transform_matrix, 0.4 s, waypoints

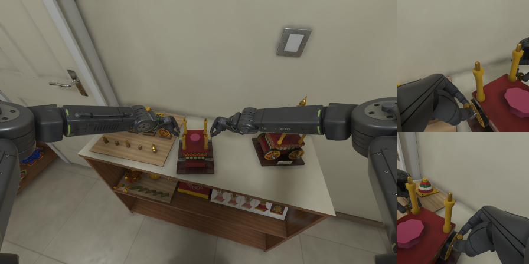R 620 -59 111, -5 50 -87, 99 11 0, 1, tips 13 30 105, 13 49 105, 5 38 53, -9 36 47, -18 35 43. L 622 89 112, -6 -47 -88, -99 10 2, 1, tips 14 -28 105, 14 -47 106, 5 -38 53, -9 -36 47, -18 -35 43. Base. Head 0 45. Camera 137 0 606, 70 0 -71, 0 -100 0
right matrix: -0.101 0.993 -0.054 0.620 0.861 0.114 0.495 -0.059 0.498 0.004 -0.867 0.111; gripper: 0.001; thumb: 0.013 0.030 0.105; index: 0.013 0.049 0.105; middle: 0.005 0.038 0.053; ring: -0.009 0.036 0.047; little: -0.018 0.035 0.043
left matrix: -0.079 -0.995 -0.062 0.622 -0.878 0.099 -0.469 0.089 0.473 0.017 -0.881 0.112; gripper: 0.001; thumb: 0.014 -0.028 0.105; index: 0.014 -0.047 0.106; middle: 0.005 -0.038 0.053; ring: -0.009 -0.036 0.047; little: -0.018 -0.035 0.043
base: 0.000 0.000 0.000
head: 0.001 0.787

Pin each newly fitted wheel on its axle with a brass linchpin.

right matrix: -0.101 0.994 -0.044 0.631 0.862 0.109 0.494 -0.049 0.496 0.011 -0.868 0.100; gripper: 0.000; thumb: 0.014 0.037 0.102; index: 0.014 0.042 0.103; ring: -0.008 0.035 0.048; little: -0.018 0.035 0.042
left matrix: -0.079 -0.995 -0.055 0.633 -0.879 0.095 -0.467 0.080 0.470 0.012 -0.883 0.100; gripper: 0.000; thumb: 0.015 -0.043 0.100; index: 0.016 -0.033 0.100; ring: -0.009 -0.036 0.046; little: -0.018 -0.034 0.043
